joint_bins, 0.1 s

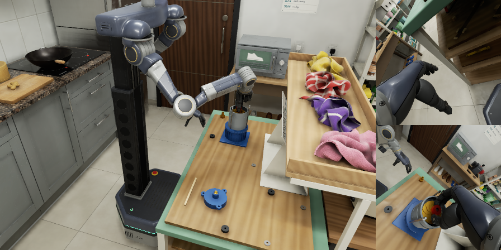R joints 15 53 -54 72 72 -85 -55, 495 11 1003, 0 -1 -100, -9 100 -1, 25, tips 15 27 124, 23 67 125, 6 67 125, -10 40 60, -22 40 54. L joints 2 -39 12 80 36 -5 -27, 191 289 669, 0 0 -100, -96 -29 0, 96, tips 15 12 123, 21 -106 124, 4 -106 125, -13 -107 122, -28 -104 102. Torso joints 686. Base. Camera 614 -1227 1655, -25 81 -53, 95 31 2

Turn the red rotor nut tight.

123 133 129 118 134 120 109 48 128 128 128 128 129 128 128 128 128 128 128 128 128 128 128 128 128 128 128 128 128 128 255 128 128 128 128 128 128 128 128 128 128 128 128 128 128 128 128 128 128 128
